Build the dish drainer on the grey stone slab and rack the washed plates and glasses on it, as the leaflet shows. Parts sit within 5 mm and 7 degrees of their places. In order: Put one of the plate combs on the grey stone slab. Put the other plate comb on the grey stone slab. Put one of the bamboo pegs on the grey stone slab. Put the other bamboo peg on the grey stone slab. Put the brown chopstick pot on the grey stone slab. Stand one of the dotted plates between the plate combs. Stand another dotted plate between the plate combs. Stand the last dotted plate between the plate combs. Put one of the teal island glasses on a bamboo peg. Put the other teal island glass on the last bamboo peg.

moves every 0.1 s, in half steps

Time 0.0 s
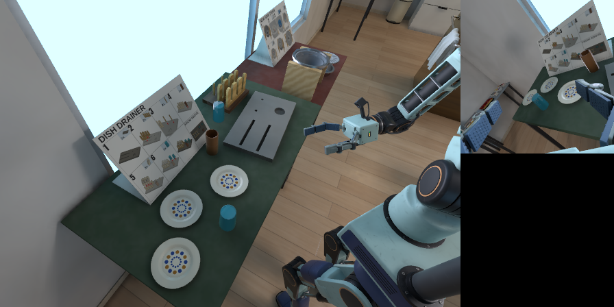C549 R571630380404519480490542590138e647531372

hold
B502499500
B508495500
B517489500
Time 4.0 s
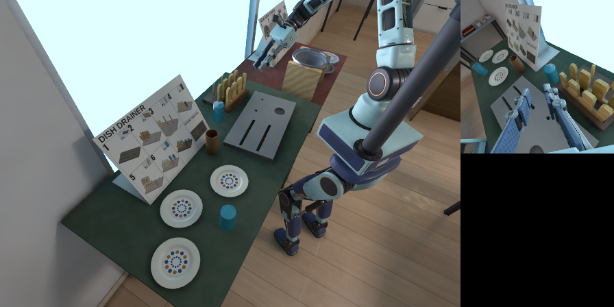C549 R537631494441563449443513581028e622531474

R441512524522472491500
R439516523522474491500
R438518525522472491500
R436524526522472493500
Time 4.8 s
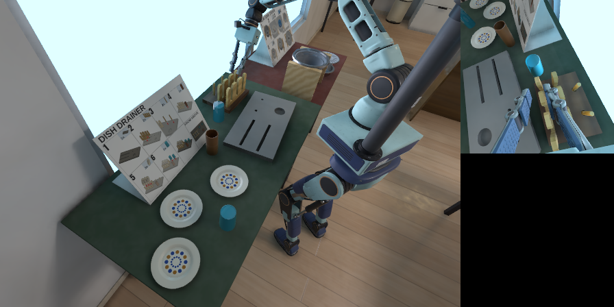C549 R512645503470582452416502554028e594552481

R492528504
hold
hold
hold
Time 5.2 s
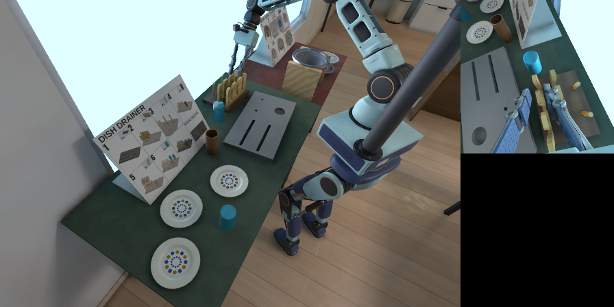C549 R512647504471583453416500554028e592553481

R499526496499498502500
R499554491
R500570494
R501568498502500501500
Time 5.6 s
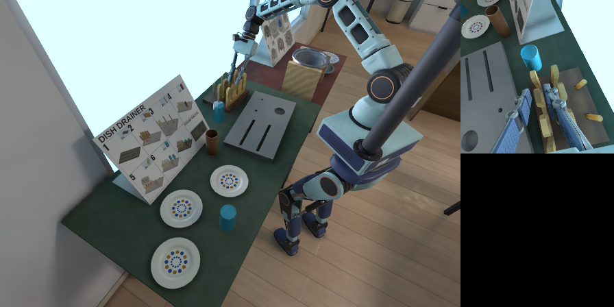C549 R512659502471583453415500553028e591558483

R500558500
R500542500
R500528500
R500520500
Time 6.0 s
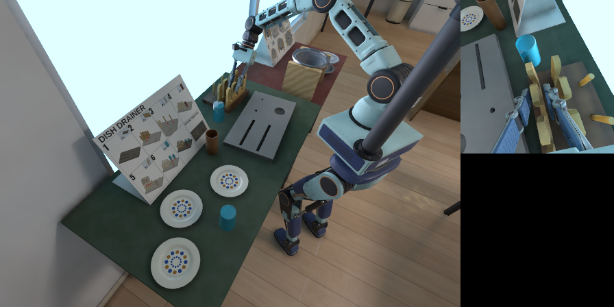C549 R512667502470583453415499553028e590563485

R500510500
hold
hold
hold
R500500500500500500472
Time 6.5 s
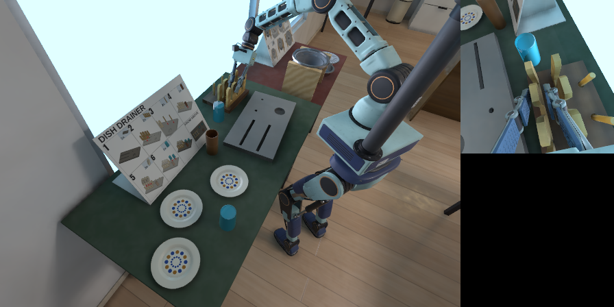C549 R512668502470583453415499553028e589563485

hold
hold
hold
hold
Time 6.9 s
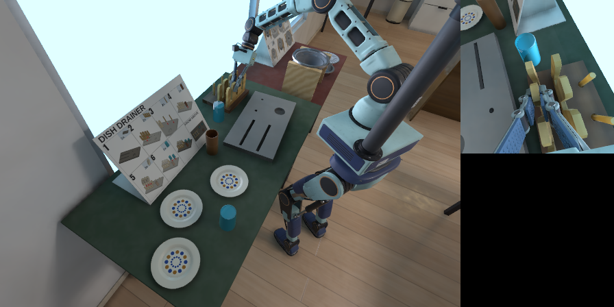C549 R512668502470583453415499553011e589563485

hold
R499496502
R499478502
R501458498
R508454484
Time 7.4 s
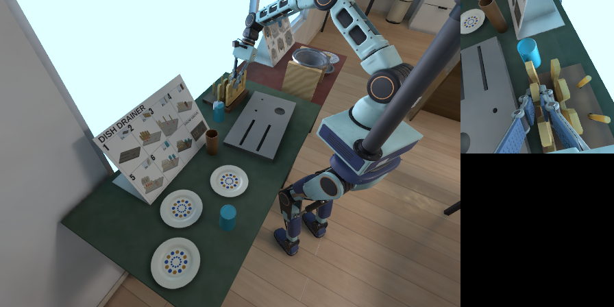C549 R512662502470583454415499553011e590560484

R520464469
R540474448498496499500
R559486430498494499500
R567494418501494498500
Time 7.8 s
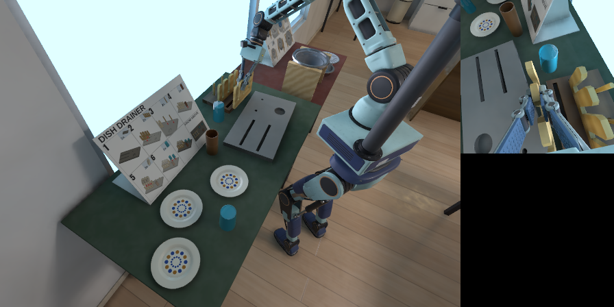C549 R522658489471583453414499551011e596548479

R567496411501492498500
R549496405499490497500
R528498397499492497500e515462469
R503498395499492497500
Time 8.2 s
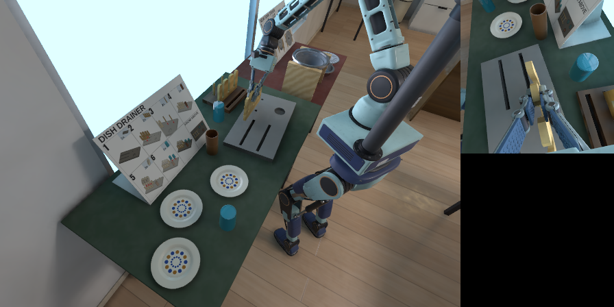C549 R531657468474584452411500546011e603536472

R486498395498492499500
R475500396500492500500
R475504402500494500500
R483514428500496500500
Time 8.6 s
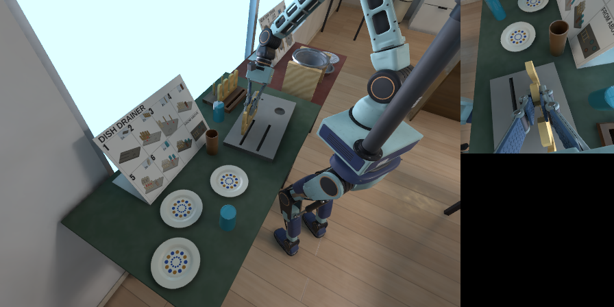C549 R526658445477584450409500542011e599532465

R493520453
R499514478
hold
hold
hold
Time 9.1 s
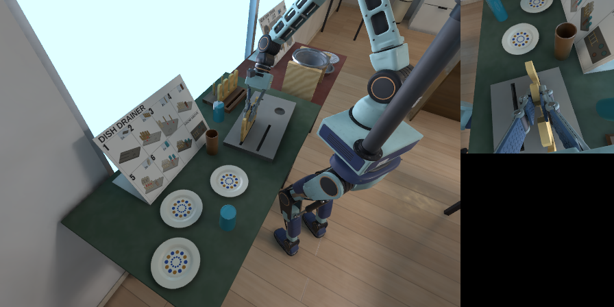C549 R526661441477584450409500541011e596533464

R498502495
R496504488
R496508488501500503500
R496510492
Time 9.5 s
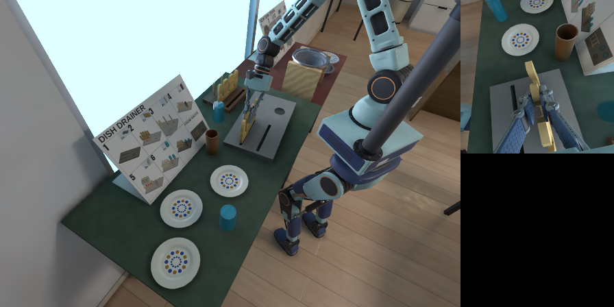C549 R525662440477584450409499541011e596533464

R499510497
R500510500
R500514500
R500516500
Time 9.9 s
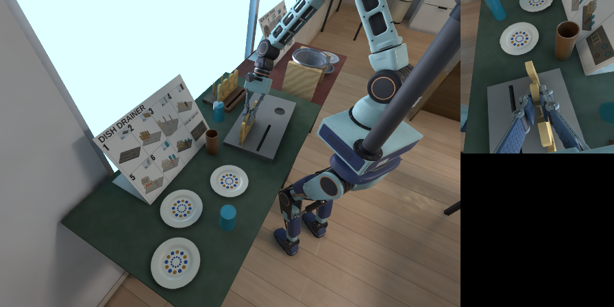C549 R525664439476584450409499541011e594535466

R499516502
R499516502
R499510502
R500504500
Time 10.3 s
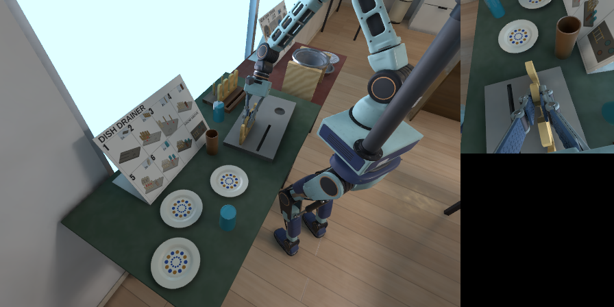C549 R525667439476583450409499542011e593537467

hold
hold
R500504500500500500516
hold
hold
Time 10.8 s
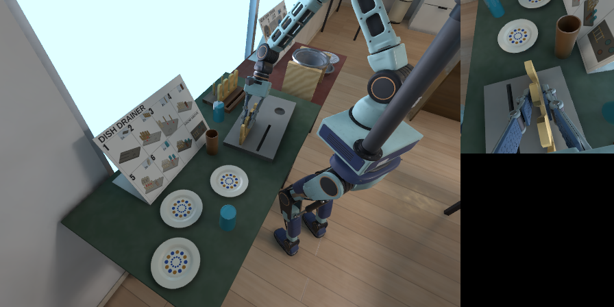C549 R525668439476583450409499542026e593537467

hold
hold
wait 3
R501478503
R502452507
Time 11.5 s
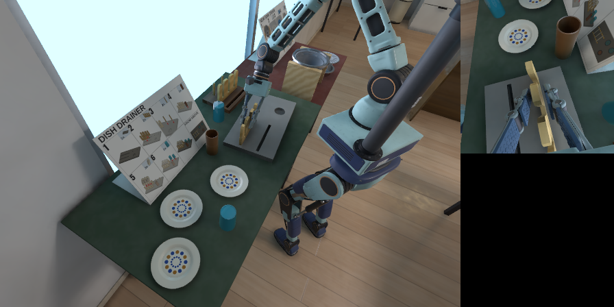C549 R525667439476583450409499542027e594536467

R502434513
R497426520500502500500
R484428545
R475438572498504499500
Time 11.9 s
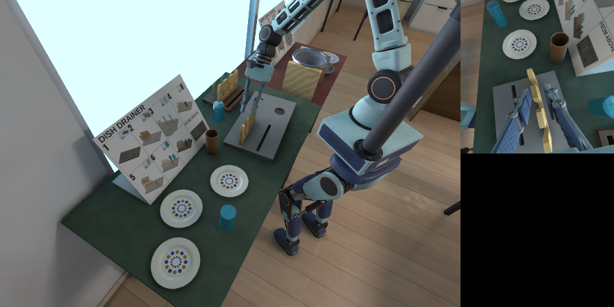C549 R524651445475584451410498543027e600528460

R467454592498506499500
R465470600498504499500
R463482604498506499500
R463490604500506500500
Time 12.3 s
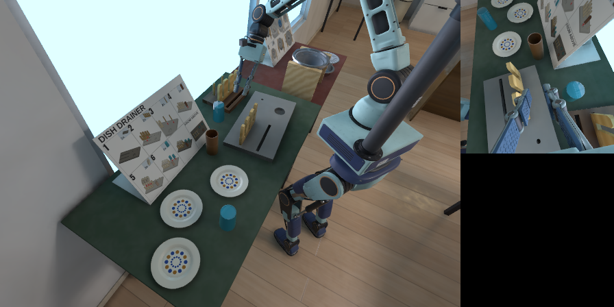C549 R517643463474583451411499545027e598533465

R463492604500506500500
R463494604500506500500
R463496604499506502500
R463500606501506503500
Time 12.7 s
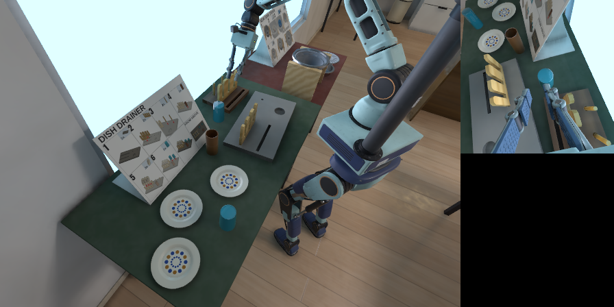C549 R508641489472583452413500550027e592545475

R465514600502506501500
R468526584500506500500
R477538558
R489542532
